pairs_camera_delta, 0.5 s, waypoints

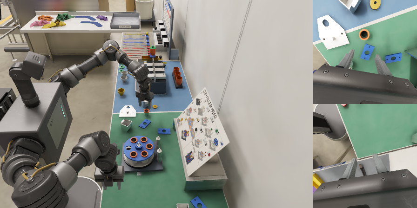R -189 353 900, -3 77 63, 100 1 4, 48. L -79 14 1452, -2 76 65, 90 30 -33, 62. Base. Camera 1869, 3 -77 -64

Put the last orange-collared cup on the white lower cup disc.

R: position x=+0 y=+0 z=+0 | L: position x=+3 y=+7 z=+64 rotation rx=-0.9 ry=-1.1 rz=+0.0 | base forward=+0 left=+0 turn_left=+0.0
